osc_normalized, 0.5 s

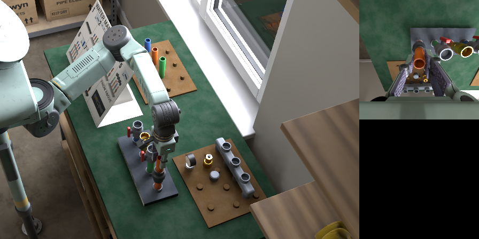R 561 -255 951, 0 0 -100, 2 100 0, 24. Base. Camera 121 -1113 2431, 30 53 -79, 91 -40 8

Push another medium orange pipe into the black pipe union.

[0.000, -0.001, -0.016, 0.000, 0.000, 0.000, 0.36, 0.000, 0.000, 0.000]
